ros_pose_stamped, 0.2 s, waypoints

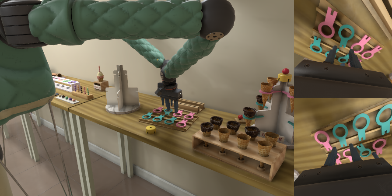R 717 -248 81, 13 2 -99, -15 99 0, 39. L 769 -163 81, -20 -14 -97, 59 -81 0, 38. Base. Camera -132 -1004 555, 63 71 -33, 74 -67 -4
right_pose: {position: {x: 0.7169, y: -0.2480, z: 0.0812}, orientation: {x: -0.076, y: 0.995, z: 0.005, w: 0.067}}
right_gripper: {position: 0.0391}
left_pose: {position: {x: 0.7688, y: -0.1631, z: 0.0809}, orientation: {x: 0.944, y: 0.305, z: -0.118, w: 0.037}}
left_gripper: {position: 0.0385}
base: {forward: 0.0000, left: 0.0000, turn_left: 0.000}

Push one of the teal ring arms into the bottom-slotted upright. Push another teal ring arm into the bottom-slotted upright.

right_pose: {position: {x: 0.7173, y: -0.2481, z: 0.0812}, orientation: {x: -0.076, y: 0.995, z: 0.005, w: 0.067}}
left_pose: {position: {x: 0.7694, y: -0.1634, z: 0.0808}, orientation: {x: 0.944, y: 0.305, z: -0.118, w: 0.036}}
base: {forward: 0.0000, left: 0.0001, turn_left: 0.000}
